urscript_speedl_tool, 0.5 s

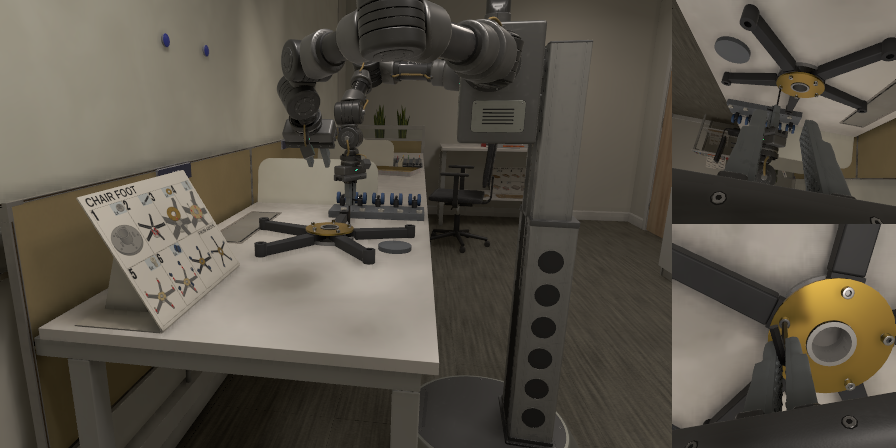R 48 301 1555, 0 100 0, -68 0 -73, 5. L -41 123 1140, 17 71 69, -97 0 24, 30. Base. Camera 429, 0 24 97, 100 0 0

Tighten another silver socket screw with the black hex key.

speedl(in_tool([-0.002, 0.006, 0.000, -0.01, 0.00, 1.51]), a=5) # right
rq_move(255) # right
speedl(in_tool([0.000, 0.000, 0.000, 0.00, 0.00, 0.00]), a=5) # left
rq_move(186) # left
set_base([0.000, 0.000, 0.000])
